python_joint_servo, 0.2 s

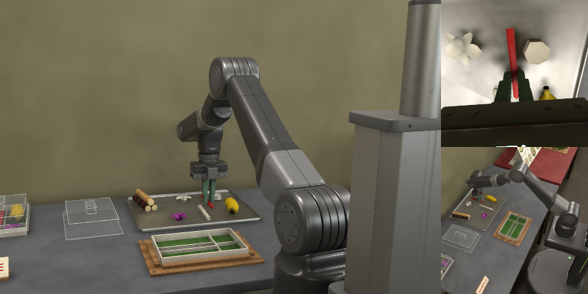R joints -2 64 47 0 68 5, 746 -43 22, 0 0 -100, -6 -100 0, 10. Torso joints 456. Base. Camera -664 474 504, 91 -36 -20, -36 -93 2
arm.servo_j([-0.032, 1.123, 0.827, 0.001, 1.186, 0.089])
arm.gripper.move(0.010)
torso.move(0.456)
base.move(0.000, 0.000, 0.000)

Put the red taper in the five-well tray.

arm.servo_j([-0.034, 1.091, 0.834, 0.001, 1.213, 0.074])
arm.gripper.move(0.007)
